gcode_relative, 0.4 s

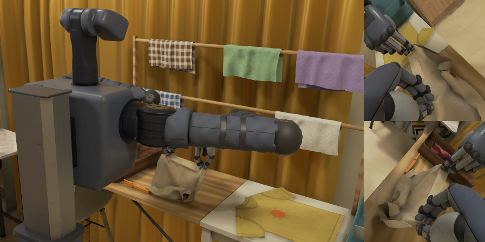R 415 -227 157, 0 0 -100, 11 99 0, 0, tips 16 45 122, 23 57 125, 6 53 124, -10 43 56, -22 42 51. L 445 -51 167, 0 0 -100, 20 98 0, 0, tips 17 -43 123, 24 -56 125, 6 -53 124, -10 -43 56, -22 -41 51. Base. Camera -715 -689 680, 86 43 -28, 46 -89 4

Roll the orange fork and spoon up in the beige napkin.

T1 G91 G1 X0.8 Y2.9 Z26.4
T2 G91 G1 X-2.1 Y3.6 Z23.4 A0.0 B0.0 C1.2 S0.0
